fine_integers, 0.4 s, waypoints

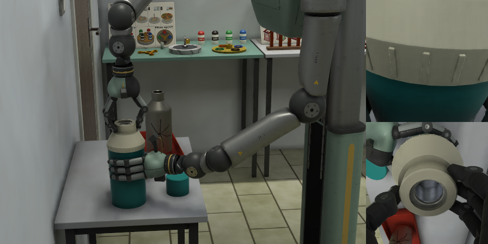R 570 11 248, 0 0 -100, 99 -11 0, 57, tips 0 -36 144, 23 31 146, 0 39 147, -23 29 146. L 582 3 125, 81 -58 -9, -59 -81 0, 92, tips 0 56 145, 23 -54 147, 0 -54 146, -23 -55 146. Base. Camera 838 1660 801, -25 -92 -31, -96 26 -2
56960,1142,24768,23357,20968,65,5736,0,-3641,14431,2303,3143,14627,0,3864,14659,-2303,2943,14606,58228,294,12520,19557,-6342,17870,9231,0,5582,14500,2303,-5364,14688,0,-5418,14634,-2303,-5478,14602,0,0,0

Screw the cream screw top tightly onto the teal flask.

56947,1245,24824,23353,21024,43,6129,0,-3879,14362,2303,3340,14670,0,4061,14694,-2303,3052,14610,58219,176,12515,19603,-6402,17845,7818,0,2482,14352,2303,-3687,14777,0,-3702,14662,-2303,-3569,14664,14,37,5
